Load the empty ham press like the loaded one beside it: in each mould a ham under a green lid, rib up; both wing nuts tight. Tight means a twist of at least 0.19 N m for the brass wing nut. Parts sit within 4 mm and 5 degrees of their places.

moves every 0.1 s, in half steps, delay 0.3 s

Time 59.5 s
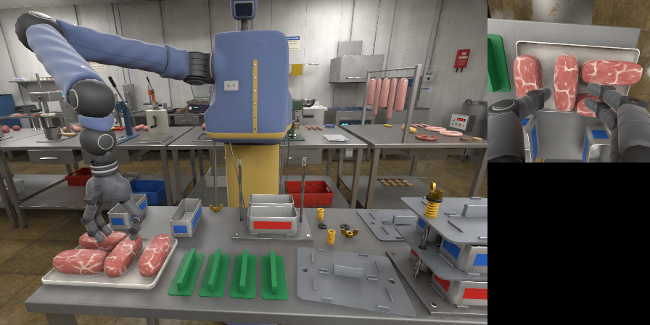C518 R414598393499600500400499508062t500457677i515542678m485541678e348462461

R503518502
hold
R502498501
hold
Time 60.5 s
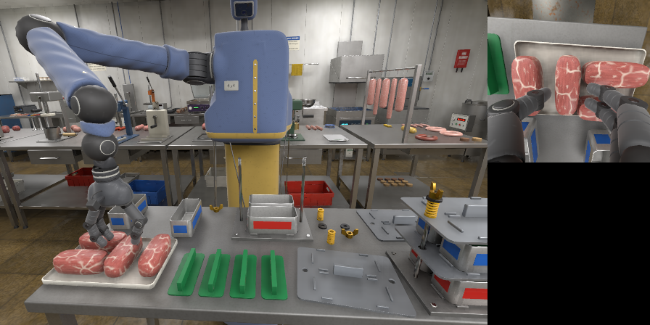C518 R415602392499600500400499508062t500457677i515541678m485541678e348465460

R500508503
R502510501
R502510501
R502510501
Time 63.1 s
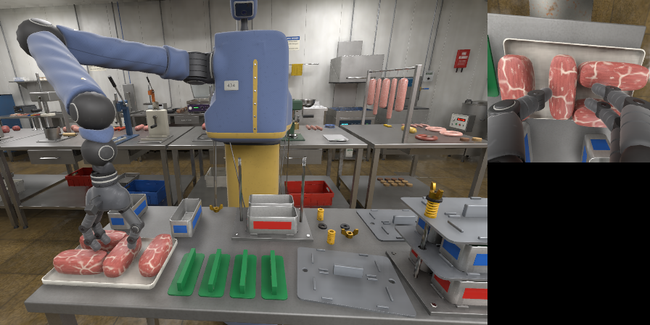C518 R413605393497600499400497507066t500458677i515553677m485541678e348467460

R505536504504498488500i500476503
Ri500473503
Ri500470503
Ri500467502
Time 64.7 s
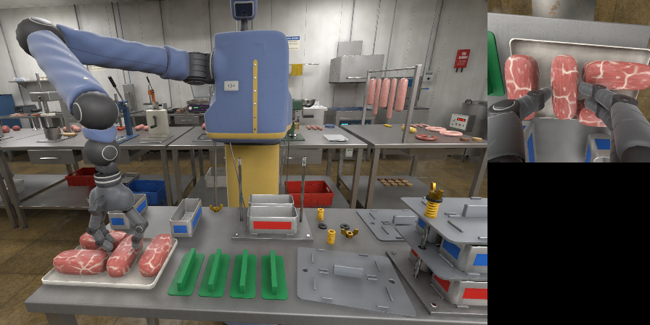C518 R415605393499600500400499507056t500457677i515530677m485541678e349466459

Ri500502500
hold
hold
R503480500
R503462500
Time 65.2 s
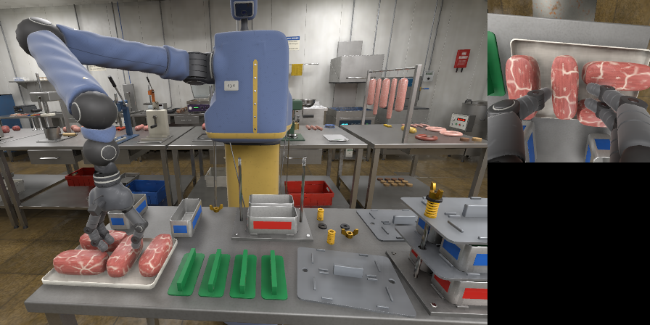C518 R415605392499600500400499507061t500457677i515541678m485541678e349466459

R503458502
R503470502
hold
R503498500
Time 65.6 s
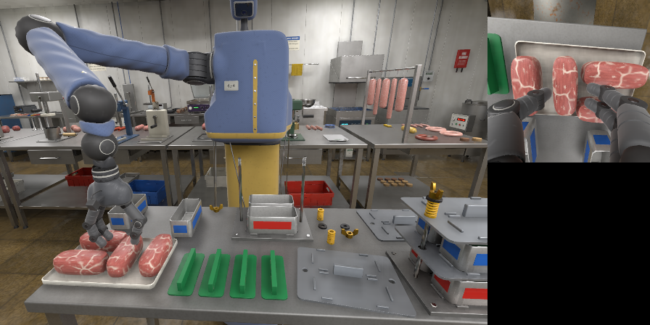C518 R415599393499600500400499507061t500457677i515541678m485541678e348463461

R503514502
R503522502
R502516504
R502502501
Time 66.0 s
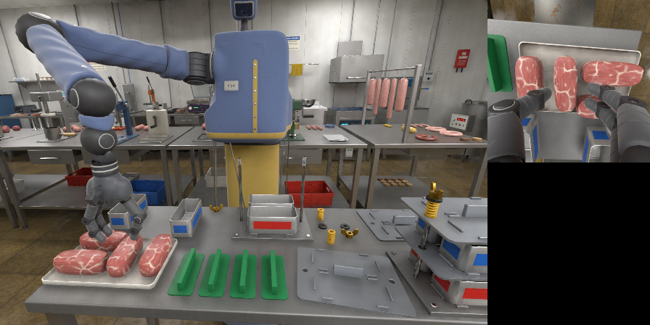C518 R415599392499600500400499507061t500457677i515541678m485541678e348463461

hold
hold
hold
R503498502
R502498504
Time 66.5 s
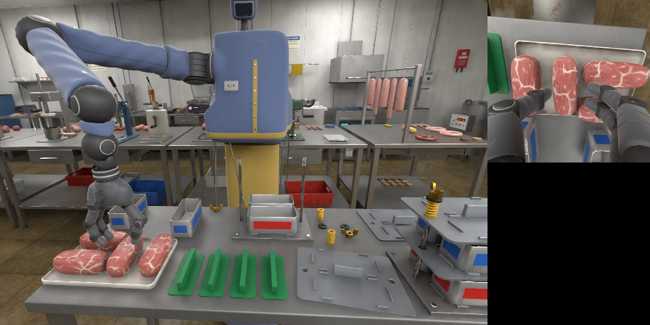C518 R415601392499600500400499507061t500457677i515541678m485541678e348465460

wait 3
R502500501499496502500
R500504503499490502500
R500508503500490500500
R500508503500494500500
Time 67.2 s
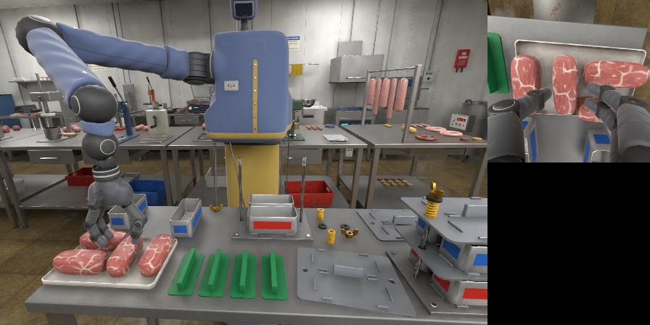C518 R415601393499600500400499507061t500457677i515541678m485541678e348465460

R500508503
R502510504
R503510502
R502510501
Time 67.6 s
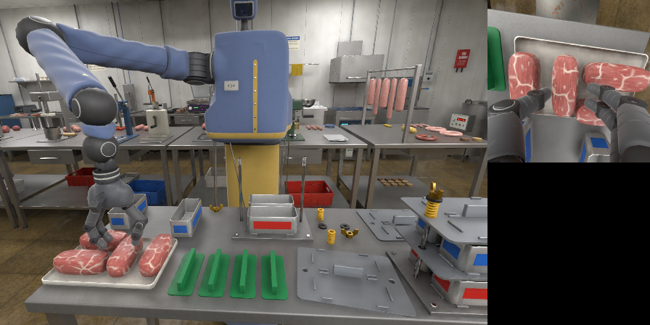C518 R415603393499600500400499501061t500457677i515541678m485541678e348465460

R502510501
R502494501
hold
Ri500503501
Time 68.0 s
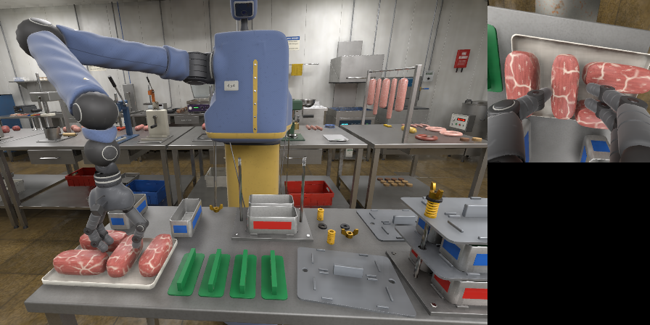C518 R415605393499600500400499501061t500457677i515540677m485541678e348467460

Ri500501500
hold
hold
R493500502
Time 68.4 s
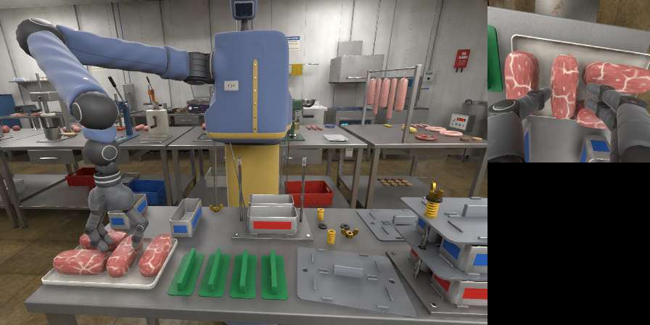C518 R415605393499600500400499501061t500457677i515541678m485541678e348467460

R484502501
R478500503i500503501
R478500503
R483500503i500507502
Ri500509502
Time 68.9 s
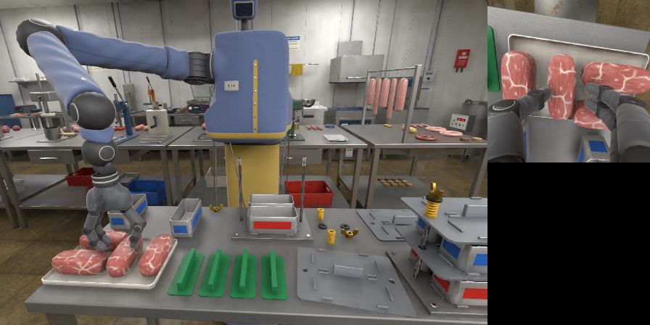C518 R413605393499600500400499500060t500457677i515538677m485541678e347467461

Ri500509501
Ri500509501
R502504501i500509501
R512506501
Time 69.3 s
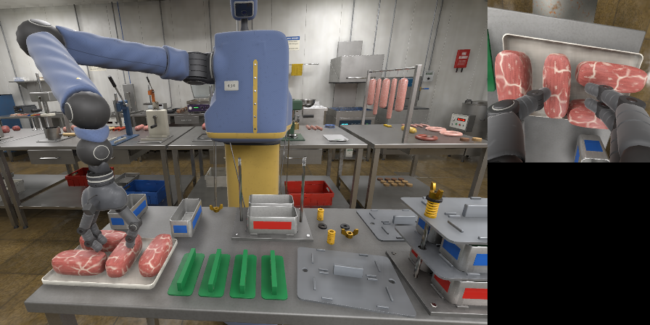C518 R410605393499600499400499500061t500456677i515538678m485541678e346467462

R524510501t500502499
R530518500503500500500i500505502
R530526500i500500502
R522534501t500499500i500494502
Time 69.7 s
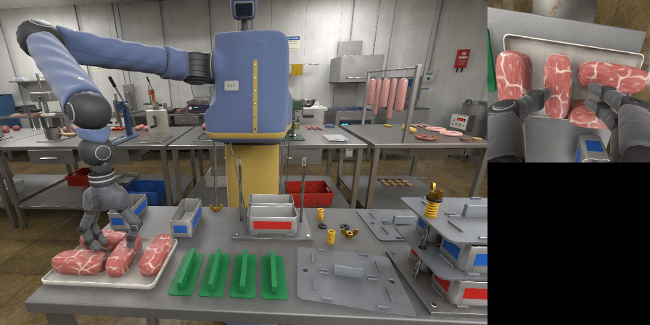C518 R412605393498600499400498501063t500458676i515547677m485541678e347467461

R513542502i500488502
R506540502t500499501i500482503
R505538504i500478503
Ri500474503
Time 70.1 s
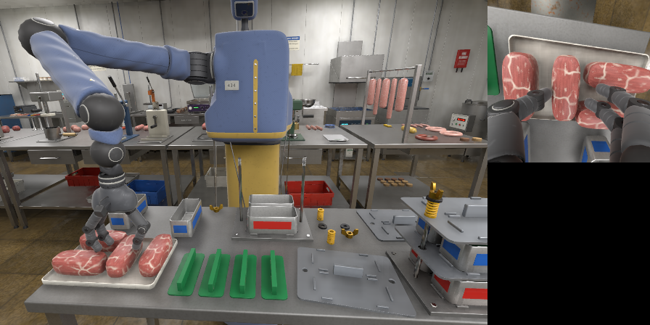C518 R416606392493600498400493502069t500458676i515559676m485541678e352468456

Ri500471503
Ri500468503
R505530504i500465502
R506518505i500463501
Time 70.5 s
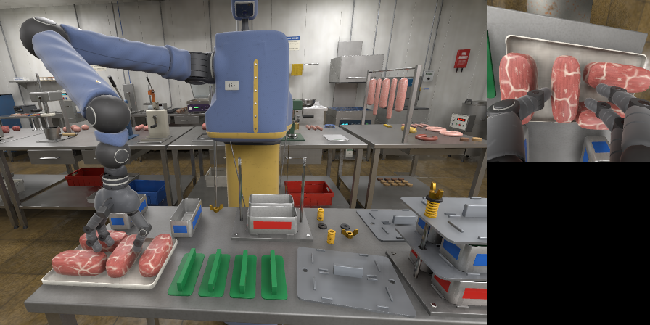C518 R416607392490600498400490502070t500457677i515558676m485541678e353468455

R506506505i500461500
R509498504i500460498
R510496507i500465496e476504522
R505494506i500499498
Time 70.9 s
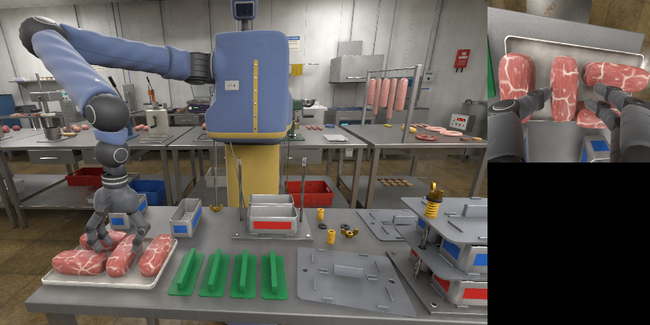C518 R415606392490600498400491502067t500457677i515552679m485541678e353467455

R505488504
Ri500521501
Ri500517501
hold
